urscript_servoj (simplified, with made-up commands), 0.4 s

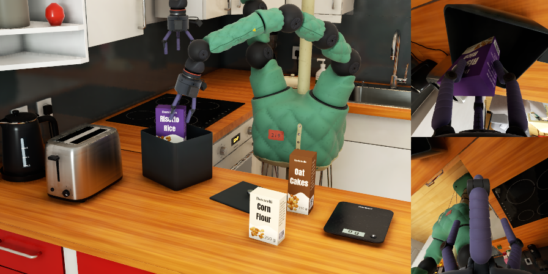R joints 26 -15 4 112 -19 71 -21, 303 -425 396, 0 0 -100, 0 -100 0, 102. L joints -36 61 7 57 -7 53 58, 587 -274 229, 9 -30 -95, -30 90 -31, 58. Torso joints 363. Camera 2182 621 770, -85 -42 -32, -44 90 0
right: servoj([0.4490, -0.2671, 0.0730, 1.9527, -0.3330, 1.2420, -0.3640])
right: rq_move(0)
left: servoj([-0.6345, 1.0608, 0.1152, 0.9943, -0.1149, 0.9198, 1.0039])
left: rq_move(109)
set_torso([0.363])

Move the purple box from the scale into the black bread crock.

right: servoj([0.4506, -0.2672, 0.0730, 1.9530, -0.3321, 1.2416, -0.3656])
left: servoj([-0.5902, 1.1830, 0.0939, 1.0632, -0.1267, 0.7467, 0.9748])
left: rq_move(132)
